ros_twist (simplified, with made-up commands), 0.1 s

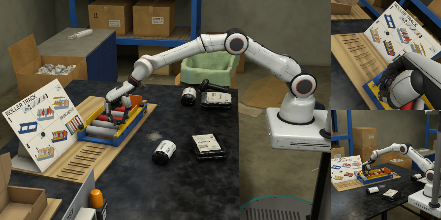R 884 105 133, -1 0 -100, 98 20 -1, 20, tips 21 45 176, 34 86 178, 9 88 178, -14 61 80, -31 60 72. Base. Camera 449 1767 977, 12 -90 -42, -99 -13 0

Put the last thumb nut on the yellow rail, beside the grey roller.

twist: {linear: {x: 0.010, y: 0.062, z: -0.054}, angular: {x: 0.00, y: 0.00, z: 0.00}}
gripper: {position: 0.006}
thumb: {thumb_x: 0.000, thumb_y: -0.010, thumb_z: -0.001}
index: {index_x: 0.000, index_y: 0.000, index_z: 0.000}
middle: {middle_x: -0.008, middle_y: 0.009, middle_z: 0.008}
ring: {ring_x: 0.000, ring_y: 0.000, ring_z: 0.000}
little: {little_x: 0.000, little_y: 0.000, little_z: 0.000}
cmd_vel: {linear: {x: 0.000, y: 0.000}, angular: {z: 0.00}}
